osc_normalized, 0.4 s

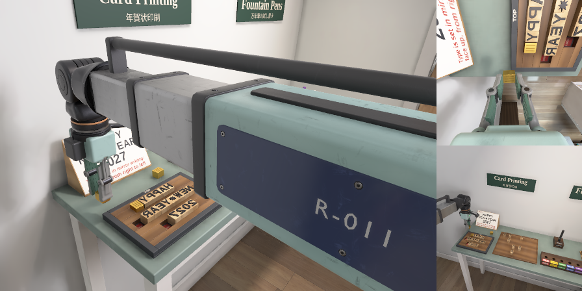R 461 -518 71, 1 0 -100, -73 69 -1, 23. Base. Camera 294 6 434, -12 -89 -44, -99 11 5

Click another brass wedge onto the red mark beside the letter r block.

[-0.332, 0.193, -0.042, 0.004, 0.001, -0.026, 1.00, 0.000, 0.000, 0.000]
